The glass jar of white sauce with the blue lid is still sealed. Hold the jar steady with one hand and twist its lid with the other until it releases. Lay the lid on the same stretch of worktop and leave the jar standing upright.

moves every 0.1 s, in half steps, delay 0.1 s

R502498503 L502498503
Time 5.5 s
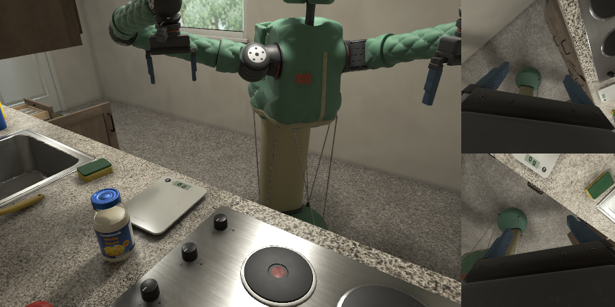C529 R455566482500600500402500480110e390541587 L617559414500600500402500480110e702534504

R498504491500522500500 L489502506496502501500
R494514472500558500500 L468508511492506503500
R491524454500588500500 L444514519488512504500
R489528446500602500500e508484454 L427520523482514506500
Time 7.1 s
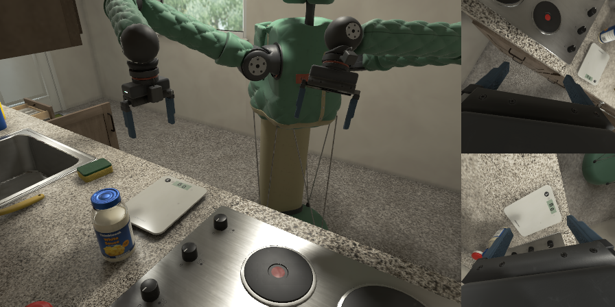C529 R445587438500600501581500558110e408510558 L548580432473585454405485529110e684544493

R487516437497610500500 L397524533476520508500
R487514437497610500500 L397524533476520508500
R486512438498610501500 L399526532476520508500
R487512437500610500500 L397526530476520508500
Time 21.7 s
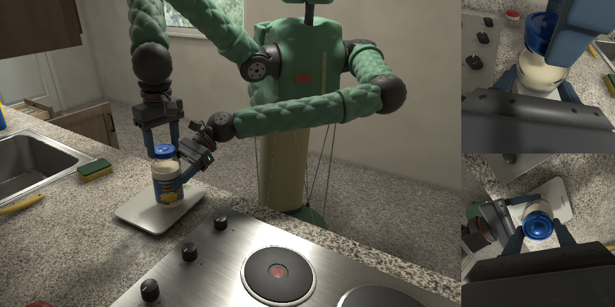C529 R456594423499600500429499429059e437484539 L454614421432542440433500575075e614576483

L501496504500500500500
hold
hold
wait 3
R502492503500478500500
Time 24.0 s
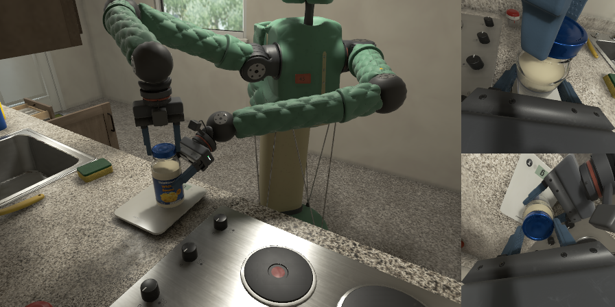C529 R456593423500600500588501547059e407523541 L454614421433543440433500574075e614575483

R502488503500388497500e494534479
R502488503502386499500e496532481
R501488504502388499500
R504488505502388499500
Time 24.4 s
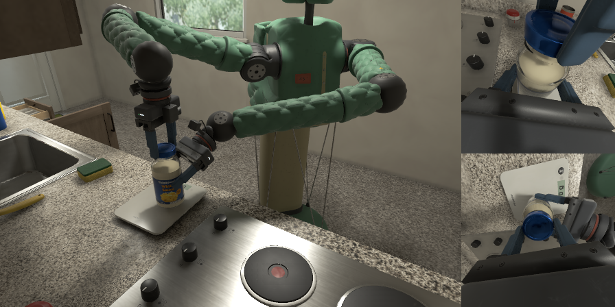C529 R456593423500600500528500596059e405530540 L454614421433543440433500574075e614575483

R504486505502386499500
R504486505502386499500
R501488504502390499500e503516480
R501488504502388499500e503516480
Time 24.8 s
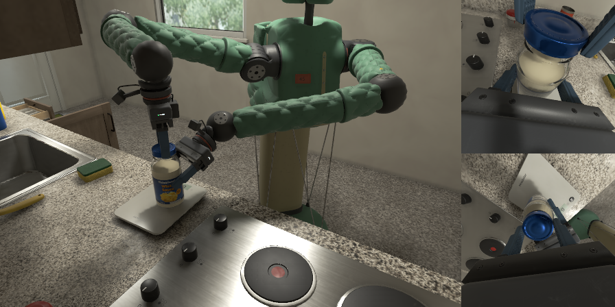C529 R456593423500600500458500591059e404532540 L454613421433543440433500574075e614575483

R501488504502396499500e504512482
R502486503500434500500
R502492503500474500500
R504490505
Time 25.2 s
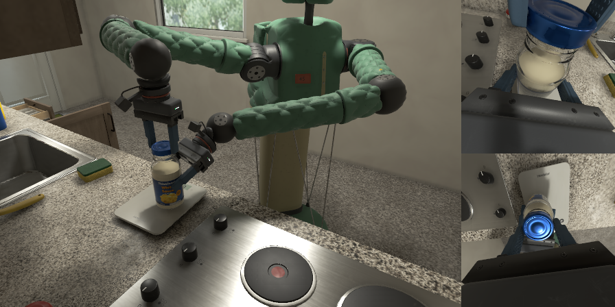C529 R456591423500600500410500543059e403535539 L453615421432542440433500575075e614576483

R502494506
hold
hold
R488484507500502500500
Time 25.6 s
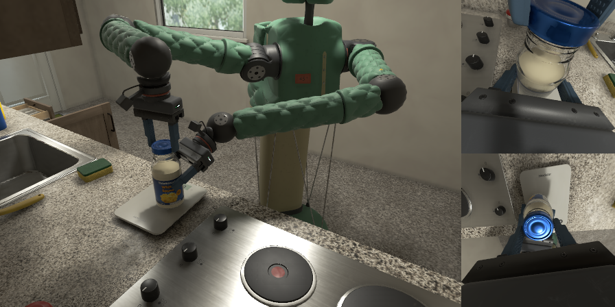C529 R456591423501600500409500542059e403535539 L454614421432542440433500575075e614576483

R472474513500506500500
R449476521500508500500
R426488528500510500500
R408496534500510500500
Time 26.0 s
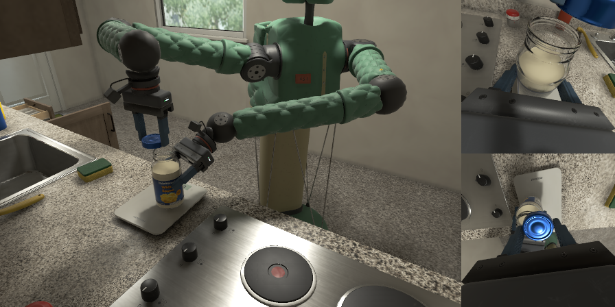C529 R445587426501600500412501547059e399541545 L454614421432542440433500575075e614576483

R401498535500512503500
R399498536500512503500
R401500538501512502500
R405514537501512502500
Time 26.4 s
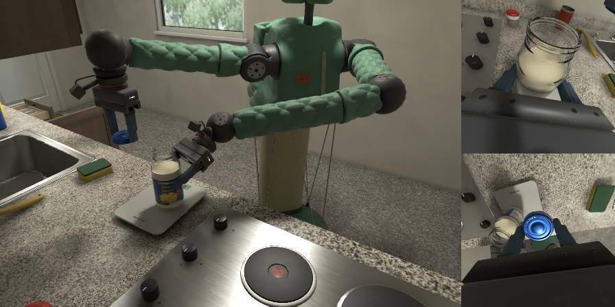C529 R424588433501600500416501554059e392558553 L453614421432542440433500575075e614576483

R408532534501512502500
R425558530501512502500
R442580523501512502500
R466596515500512503500e498562514
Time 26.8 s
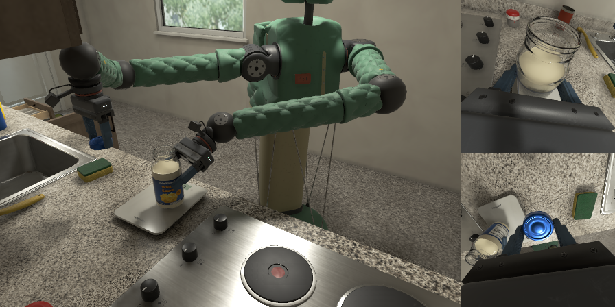C529 R408600438501600500421501561059e390583558 L454614421432542440433500575075e614576483

R487600510500510503500e500542513
R500598507501508502500e500528510
R504592505500508500500
R504584505
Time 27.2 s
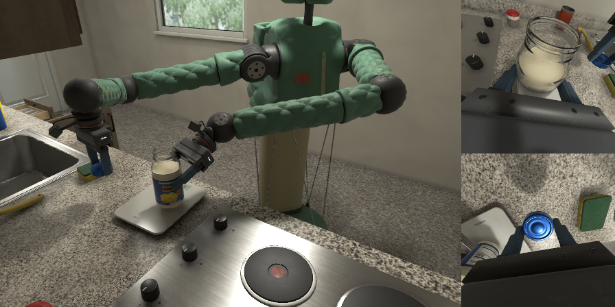C529 R406621439500600501425499566059e390594561 L454614421432542440433500575075e615576483

R502574503
R502560503
R504546505
R504536505
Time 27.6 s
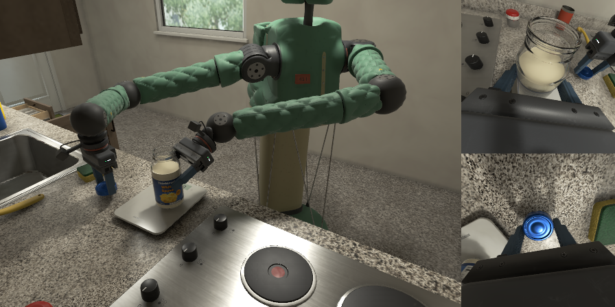C529 R406635439500600501426499567059e391600563 L453614421432542440433500575075e614576483

R504524505
R504510505
hold
hold
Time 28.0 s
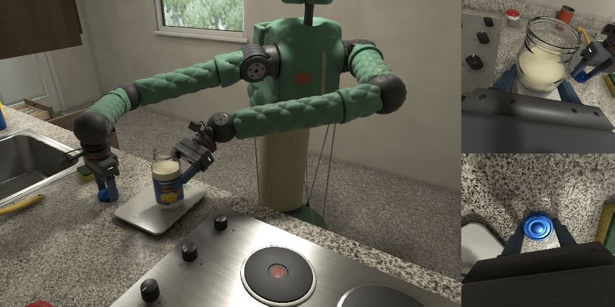C529 R406638439500600500426500567059e391601564 L454614421432542440433500575075e614576483

R502502503501500502519
hold
hold
hold
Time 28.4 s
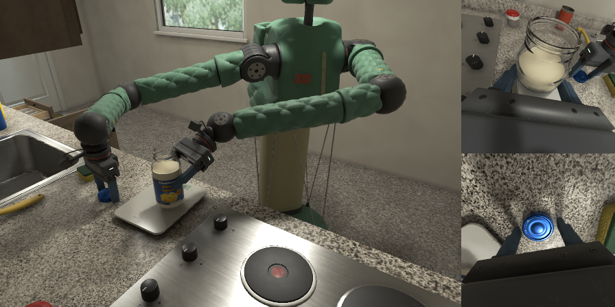C529 R406639439499600501426499567078e391601564 L454614421432542440433500575075e614576483

R504486505
R505466504
R508438504498502501500
R509416506
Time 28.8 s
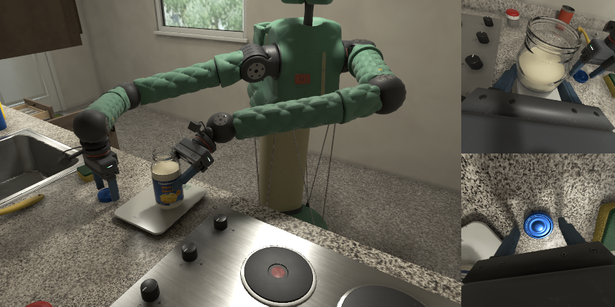C529 R406635439499600501426499567078e391600563 L453614421432542440433500575075e614576483

R509400506500504500500 L504492505
R509388506
R512384503500504500500
R517388502500504500500
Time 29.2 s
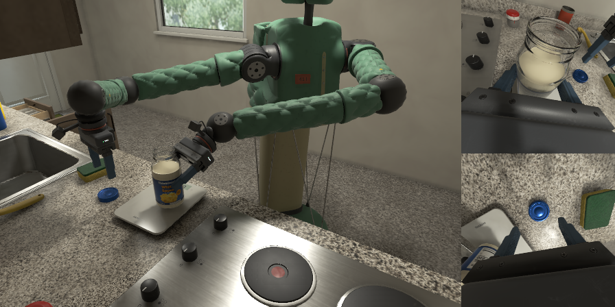C529 R407615439499600500428499569078e390594561 L454614421432542440433500575075e614576483

R532392496500504500500
R551400491
R572418483500504500500
R589444475
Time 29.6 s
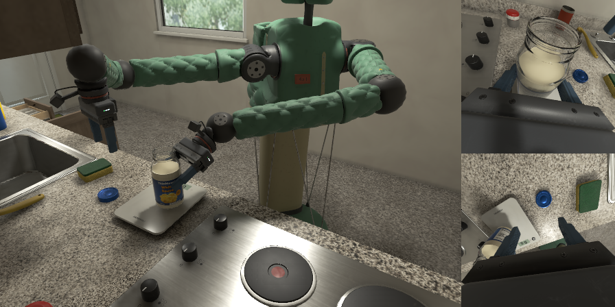C529 R417592436499600500430499571078e391570556 L453614421432542440433500575075e614576483

R600468470500504500500e527368459
R606486468
R603500470500504497500
R592504473
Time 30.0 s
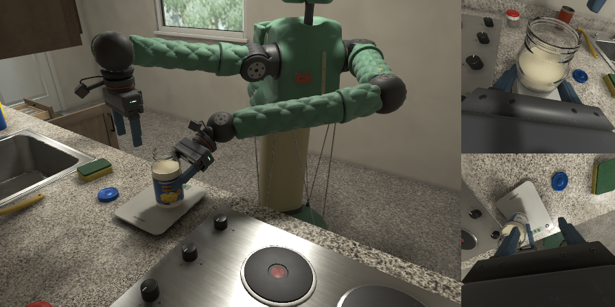C529 R438589429499600501432498573078e396546548 L454614421432542440433500575075e614576483

R580502477499502498500
R568500481497502500500
R556498485499502498500
R544498489
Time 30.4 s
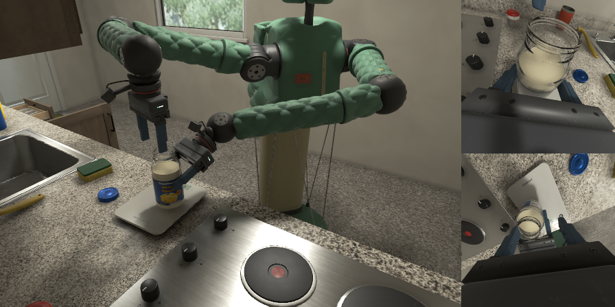C529 R452590424499600501433499574078e402535541 L454614421432542440433500575075e614576483

R530498493500502500500
hold
R505496504
hold
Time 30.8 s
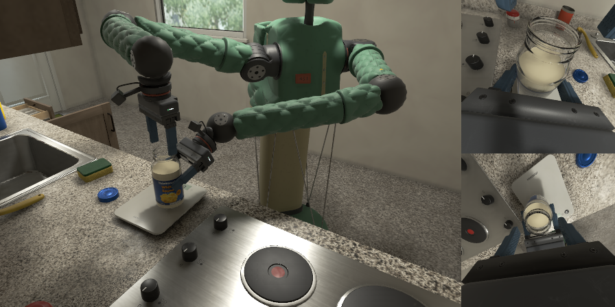C529 R456590423499600501434499575078e404532539 L454614421432542440433500575075e614576483

hold
R502508503499500498488e502512486
R502520503
R501526504499498498500
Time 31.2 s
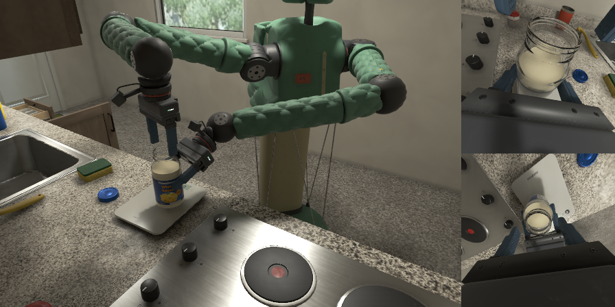C529 R456593423500600500434500575074e403534539 L454614421432542440433500575075e614576483

R501522504
R501512504
hold
hold
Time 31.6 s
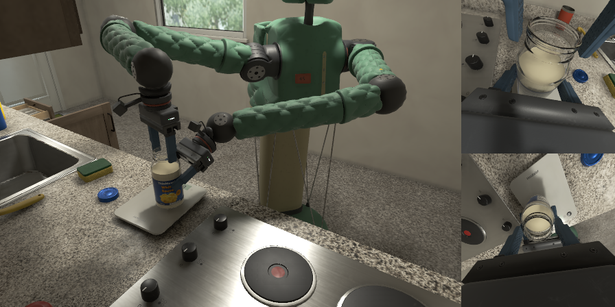C529 R456596423500600500433500574066e403536539 L453614421432542440433500575075e614576483

R502494503499500498460
R502496503499500498460
R502496503500500500460
R502496503500500500490
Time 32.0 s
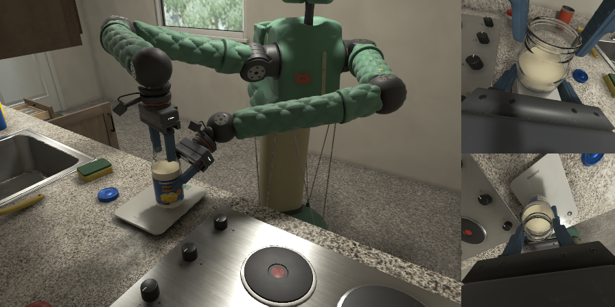C529 R456596423501600500433501574056e403536539 L454614421432542440433500575075e614576483

R502496503500500500490
R502494503500500500490
hold
hold
hold
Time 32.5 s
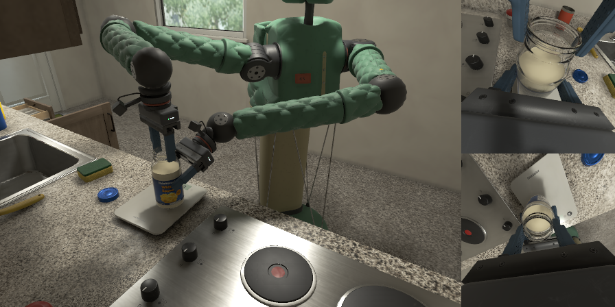C529 R456596423501600500433501574056e403536539 L454614421432542440433500575075e614576483

R501496504
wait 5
R502496503
hold
hold
L502494503498500501521
hold
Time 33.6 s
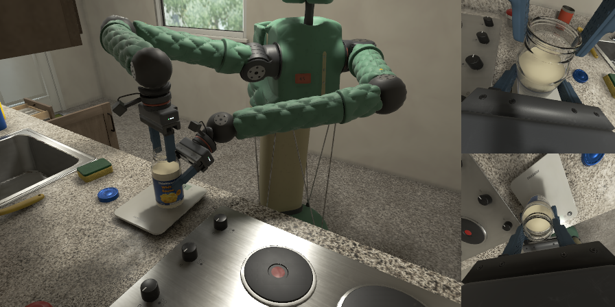C529 R456596423501600500433501574056e403536539 L454614421432542440433500575075e614576483

hold
L504496505
L512492513500500500514
R502486503 L528480527
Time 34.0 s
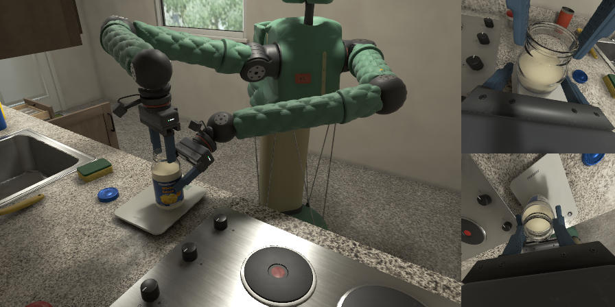C529 R456597423501600500433501574056e403536539 L454613422432542439433500575110e615576483

R502484503 L548468544
R504482505 L563458557
R504484505 L576452560
L582448556
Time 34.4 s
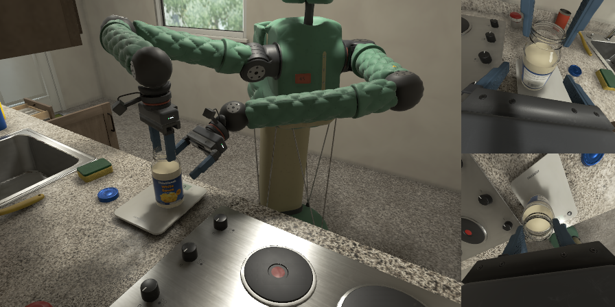C529 R456595423501600500433501574056e403535539 L466606432432542439433500574110e629571481

R500492503 L583450543
R500490503 L575454529
L564460519e554484502
L554468515
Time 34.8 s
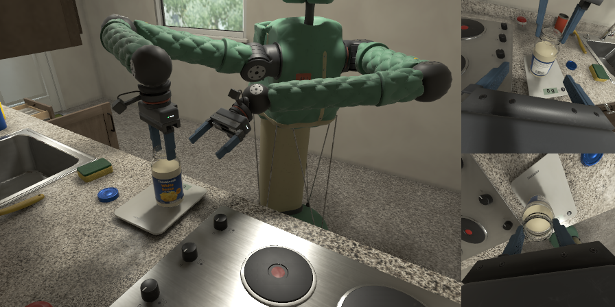C529 R456595423501600500433501574056e403535539 L482597438432542439433500575110e645565481

L537478509
R501492504 L519488506
hold
hold
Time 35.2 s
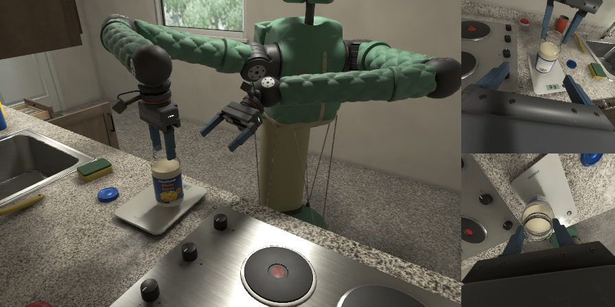C529 R456595423501600500433501574056e403535539 L487594439432542439433500575110e650563482

hold
hold
L502494503
L505494504
hold
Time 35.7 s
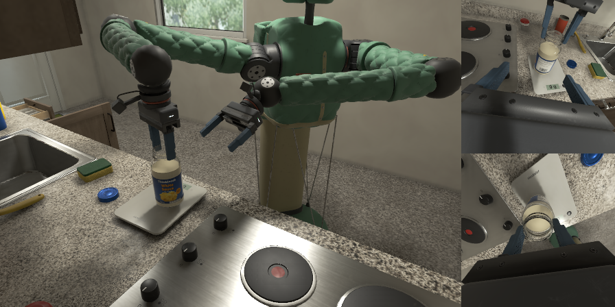C529 R456595423501600500433501574056e403535539 L487594439432542439433500575110e650563482

R502492503 L504496505
hold
hold
R494490492
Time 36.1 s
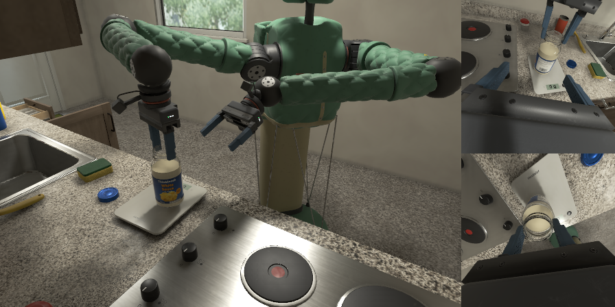C529 R456595423501600500433501574056e403535539 L487594439432542440433500575110e650563482

R485490476
R473492461
R467494450
R459492439
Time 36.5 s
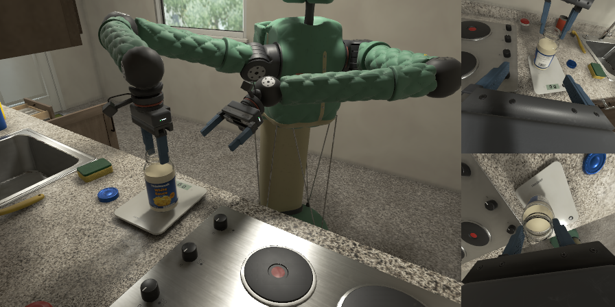C529 R450595415501600500433501574056e406532535 L487594439432542439433500575110e650563482

R452490431e543484435
R450490425
R450492425
R455490431
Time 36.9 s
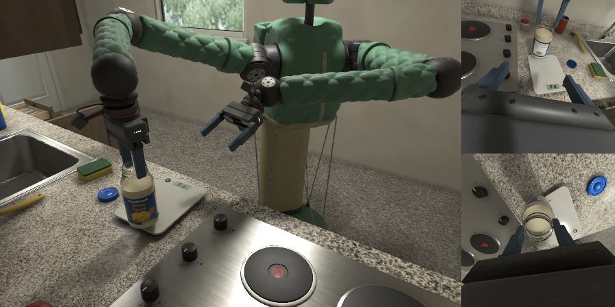C529 R440595399501600500433501574056e414529524 L487594439432542439433500575110e650563482

R459492443
R465502451
R474514462
R484522479
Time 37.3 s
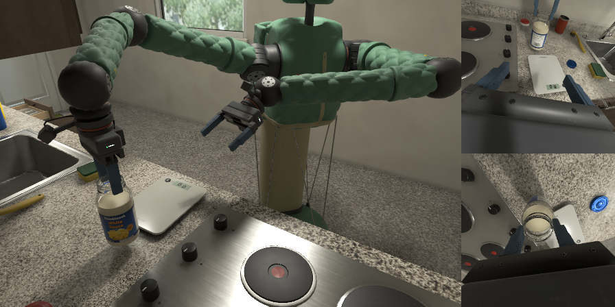C529 R432597387501600500433501574056e420528515 L487594439432542439433500575110e651563482

R492524493
R500522503 L501496504
R501514504
R502504506
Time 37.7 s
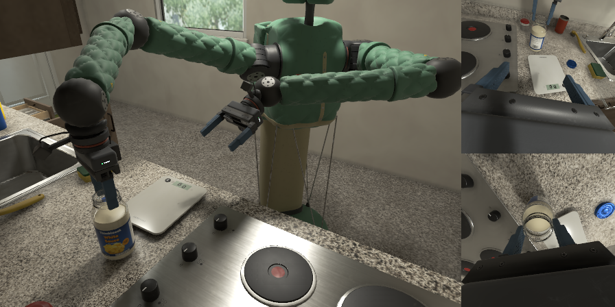C529 R431603386501600500433501574056e421530513 L487594439432542439433500575110e650563482

hold
hold
hold
R501498504500500500524
hold
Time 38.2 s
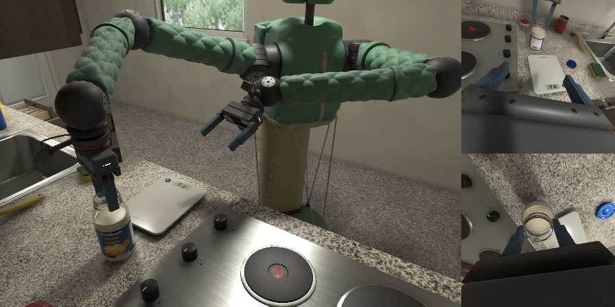C529 R431604386501600500433501574056e421530513 L487594439432542439433500575110e650563482

hold
hold
R504492505500500500504
R507476510
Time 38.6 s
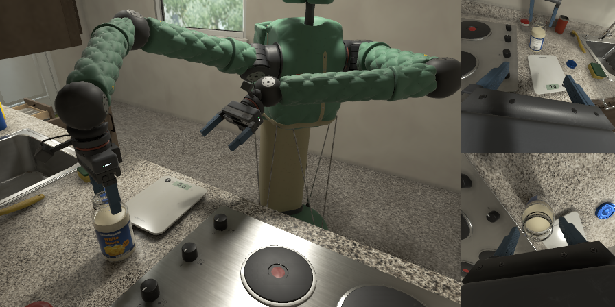C529 R431604386501600500433501574084e421530513 L487594439432542439433500575110e650563482

R514458519500500500526
R529454541e491500512
R541460564e477502530
R546472588
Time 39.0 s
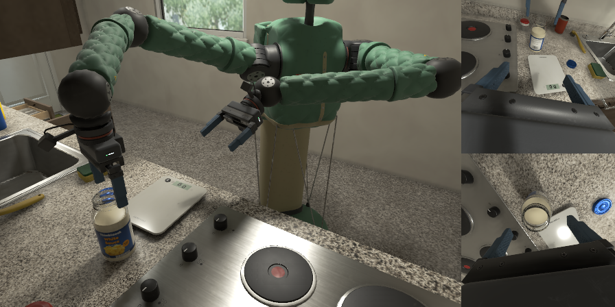C529 R434598389501600499433501574110e419529517 L487594439432542440433500575110e650563482

R546478598
R537480602
R528478599
R516478588
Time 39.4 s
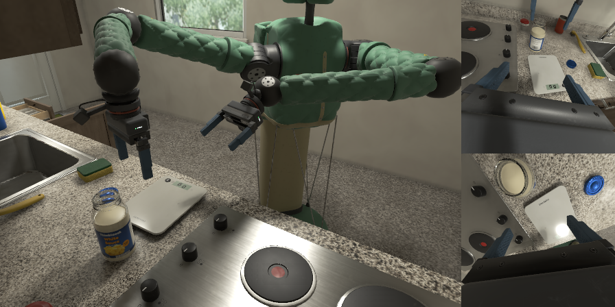C529 R444593411500600499433501574110e406533536 L487594439432542439433500575110e650563482

R508478577e469538539
R504480565
R503484553
R504488532
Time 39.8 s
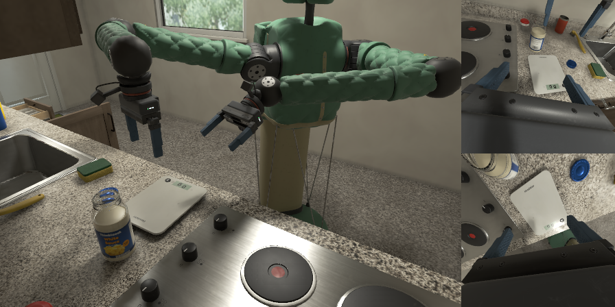C529 R445589425501600499433501574110e399541545 L487594439432542440433500575110e650563482

R502494513
L504496502
R502498503
hold
